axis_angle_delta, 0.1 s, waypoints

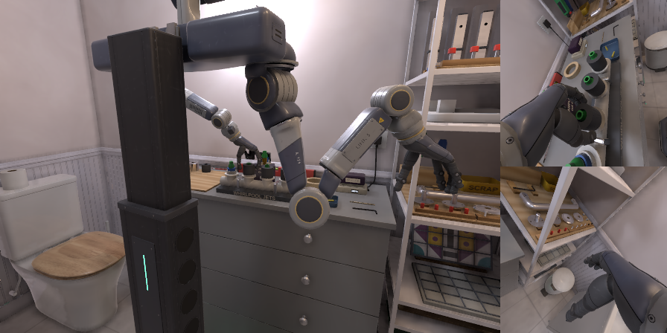R 209 -566 187, 0 1 -100, 50 -87 -1, 96, tips 15 -12 123, 21 106 124, 4 106 125, -13 107 122, -28 104 102. L 423 46 124, -1 1 -100, -65 76 1, 59, tips 15 -10 124, 24 -84 126, 6 -83 126, -10 -40 66, -21 -39 59. Base. Camera -524 -485 388, 85 47 -24, 48 -88 -1

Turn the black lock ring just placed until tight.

right position: 0.0 0.1 0.1; rotation: -0.99 -0.14 0.05 0.1
left position: 0.3 0.0 0.1; rotation: -0.02 -0.02 1.00 14.0; gripper: 5.9; thumb: 0.0 -0.1 0.0; index: -0.1 -0.1 0.0; middle: 0.0 -0.1 0.0; ring: 0.0 0.0 0.0; little: 0.0 0.0 0.0
base: 0.0 0.0 0.0
